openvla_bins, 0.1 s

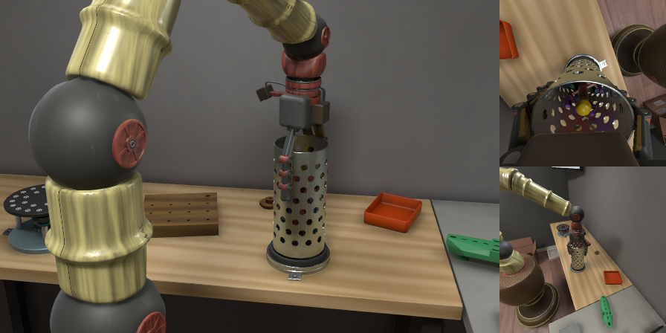R 96 31 1090, 0 93 38, -52 32 -79, 100. Base. Camera 606, 0 -92 -38

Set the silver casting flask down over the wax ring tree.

127 130 129 128 128 128 170 128 128 128
